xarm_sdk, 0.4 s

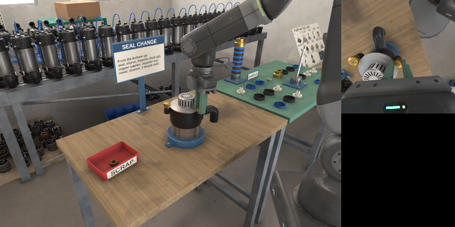R 409 -230 157, 0 0 -100, -46 89 0, 22. Camera 400 492 534, 13 -86 -49, -99 -15 -1
arm.set_servo_cartesian([408.8, -230.1, 156.6, -179.9, 0.1, -152.5])
arm.set_gripper_position(171)

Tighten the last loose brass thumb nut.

arm.set_servo_cartesian([408.2, -230.2, 157.1, -180.0, 0.1, -153.6])
arm.set_gripper_position(357)
